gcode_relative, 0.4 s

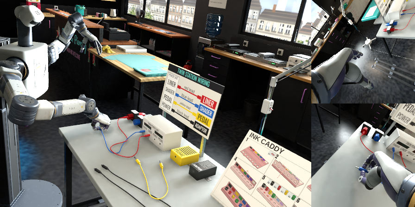R 490 -112 8, -15 20 -97, 81 59 0, 0, tips 17 35 105, 19 56 108, 7 43 64, -10 41 58, -21 40 52. L 300 359 322, 0 0 -100, -100 0 0, 96, tips 15 12 123, 21 -106 124, 4 -106 125, -13 -107 122, -28 -104 102. Base. Camera 805 -1512 726, -2 94 -35, 99 6 11

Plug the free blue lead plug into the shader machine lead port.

T1 G91 G1 X14.8 Y8.9 Z16.1 A-0.4 B1.4 C-14.8 S0.3
T1 M100 (middle) 0.0 1.0 -0.5
T1 M100 (ring) -0.8 0.9 -1.3
